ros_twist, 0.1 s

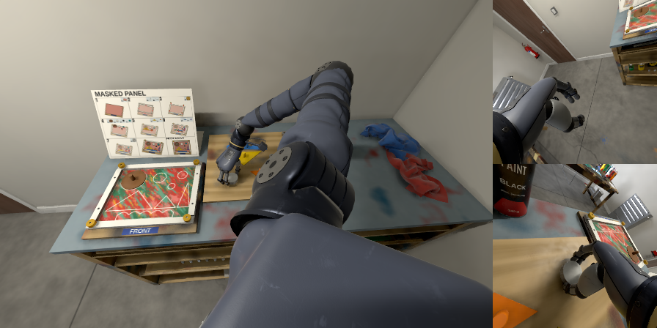R 320 -454 899, 0 0 -100, 29 96 0, 47, tips 15 14 124, 24 76 125, 7 76 125, -10 42 56, -22 42 51. L 376 482 1241, 0 0 -100, -94 34 0, 34, tips 15 -22 124, 24 -72 126, 6 -71 125, -10 -40 66, -22 -39 60. Base. Head -66 49. Camera 82 -71 1498, 27 -60 -75, -91 -41 0

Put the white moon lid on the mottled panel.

right_twist: {linear: {x: 0.000, y: 0.000, z: 0.000}, angular: {x: 0.00, y: 0.00, z: 0.00}}
right_gripper: {position: 0.032}
right_thumb: {thumb_x: 0.000, thumb_y: 0.000, thumb_z: 0.000}
right_index: {index_x: 0.000, index_y: 0.000, index_z: 0.000}
right_middle: {middle_x: 0.000, middle_y: 0.000, middle_z: 0.000}
right_ring: {ring_x: 0.000, ring_y: 0.000, ring_z: 0.000}
right_little: {little_x: 0.000, little_y: 0.000, little_z: 0.000}
left_twist: {linear: {x: 0.000, y: 0.000, z: 0.000}, angular: {x: 0.00, y: 0.00, z: 0.00}}
left_gripper: {position: 0.034}
left_thumb: {thumb_x: 0.000, thumb_y: 0.000, thumb_z: 0.000}
left_index: {index_x: 0.000, index_y: 0.000, index_z: 0.000}
left_middle: {middle_x: 0.000, middle_y: 0.000, middle_z: 0.000}
left_ring: {ring_x: 0.000, ring_y: 0.000, ring_z: 0.000}
left_little: {little_x: 0.000, little_y: 0.000, little_z: 0.000}
cmd_vel: {linear: {x: 0.000, y: 0.000}, angular: {z: 0.00}}
head: {pan: 0.00, tilt: 0.00}
